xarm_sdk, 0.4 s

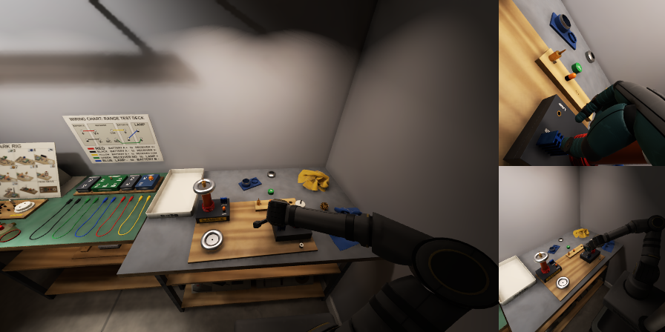R 450 9 962, 4 -24 -97, 99 -11 7, 15, tips 13 20 104, 13 58 106, 5 37 61. Base. Head -3 34. Camera 28 153 1512, 82 -5 -56, -6 -100 0
arm.set_servo_cartesian([449.6, 8.6, 961.6, 175.9, 13.3, 82.6])
arm.set_gripper_position(153)
arm.move_thumb(13.0, 20.4, 104.5)
arm.move_index(13.1, 58.3, 105.5)
arm.move_middle(5.3, 36.7, 60.9)
base.move(0.0, 0.0, 0.0)
head.move(-3.4, 34.3)

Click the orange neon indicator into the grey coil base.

arm.set_servo_cartesian([478.6, 10.7, 965.6, 172.7, 3.2, 66.4])
arm.set_gripper_position(155)
arm.move_thumb(13.2, 20.2, 104.5)
arm.move_index(13.1, 58.2, 105.5)
arm.move_middle(5.3, 36.7, 62.5)
base.move(0.1, -0.3, 0.0)
head.move(-3.5, 34.3)
